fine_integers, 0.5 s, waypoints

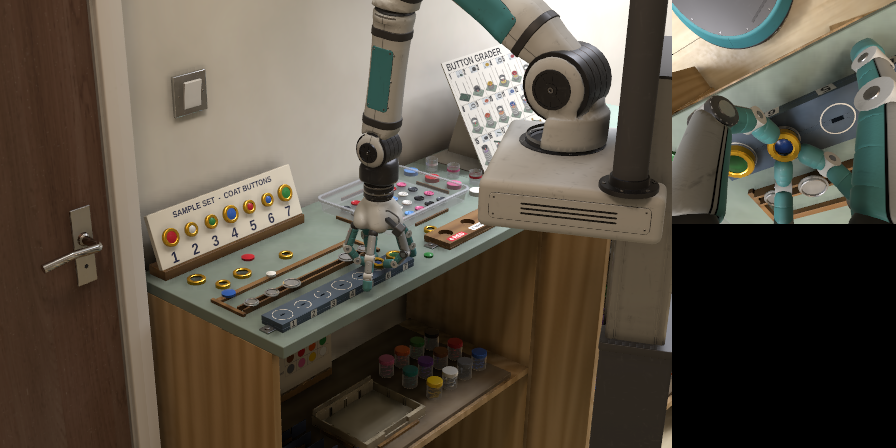R 418 -121 23, 0 0 -100, 97 -26 0, 25, tips 0 -20 132, 92 -30 144, 13 17 133, -12 16 132, -89 -29 145. Base. Camera -89 1738 955, 28 -87 -40, -95 -30 -1
41761,-12131,2325,24900,19133,-9,2496,0,-2008,13215,9191,-2987,14403,1251,1669,13253,-1240,1632,13230,-8943,-2889,14475,0,0,0

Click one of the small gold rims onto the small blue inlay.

41786,-12221,2257,24959,19003,22,1019,0,-1516,12921,9173,-2947,14367,1026,1353,13044,-1062,1536,13147,-9167,-2992,14376,-31,-14,0
